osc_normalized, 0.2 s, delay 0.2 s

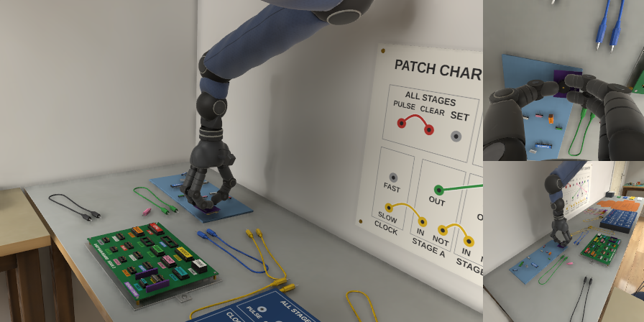R 738 -347 36, -1 0 -100, -79 62 1, 11, tips 0 -19 159, 15 11 161, -15 17 160. Camera -346 -635 507, 94 18 -30, 20 -98 4

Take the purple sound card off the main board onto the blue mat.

[-0.001, 0.006, -0.021, 0.000, 0.000, 0.000, 1.00, 0.000, -0.018, 0.013, 0.000, 0.012, 0.008, 0.000, 0.006, 0.006]
